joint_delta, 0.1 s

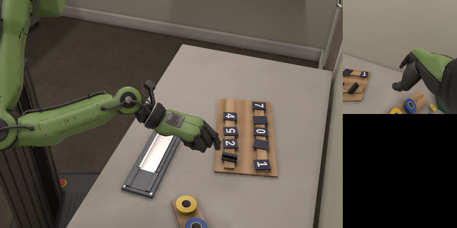R joints -13 43 118 -48 64, 500 -354 197, 48 4 -88, 79 -45 41, 34, tips 15 13 124, 16 81 125, 6 43 74, -10 40 66. Torso joints 831. Base. Camera 411 -1099 946, 1 76 -65, 100 -2 -1

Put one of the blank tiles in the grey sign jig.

R604354434446354501t500500500i500500500m500500500r500500500 B500500500
